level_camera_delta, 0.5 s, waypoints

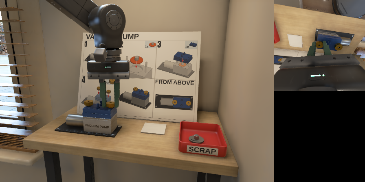R -76 182 555, 0 100 0, -100 0 0, 24. Camera 273, 0 26 97, 100 0 0

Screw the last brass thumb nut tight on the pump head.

R500500500500501500515
